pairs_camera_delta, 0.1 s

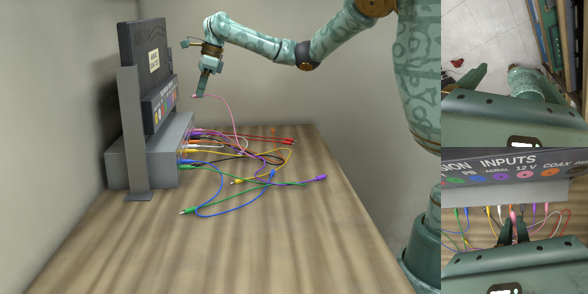R -65 -170 1359, -28 92 28, -11 -32 94, 11. L 521 148 583, 5 95 31, -77 -16 62, 110. Base. Camera 1230, -5 -95 -31

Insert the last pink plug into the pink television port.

R: position x=-28 y=-2 z=+26 rotation rx=-0.2 ry=+6.4 rz=+4.8 grip=-11 | L: position x=+0 y=+0 z=+0 | base forward=+0 left=+0 turn_left=+0.0
